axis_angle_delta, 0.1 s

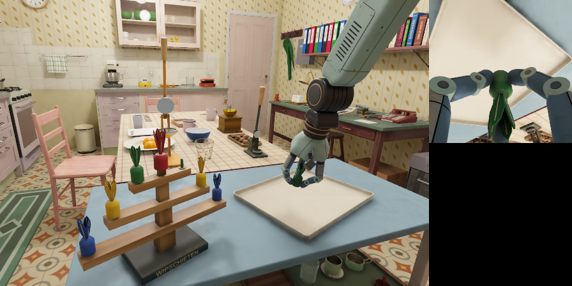R 491 -17 884, 30 0 -96, 87 42 27, 19, tips 0 -17 146, 15 9 146, -16 9 146. Base. Camera -51 395 1177, 92 -28 -29, -29 -96 2

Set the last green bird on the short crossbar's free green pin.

position: -0.2 4.8 2.5; rotation: -0.14 -0.34 0.93 12.7; gripper: 0.4; thumb: 0.0 1.2 -0.6; index: -1.7 -1.0 -1.0; middle: 1.6 -0.8 -0.9
base: 0.0 0.0 0.0
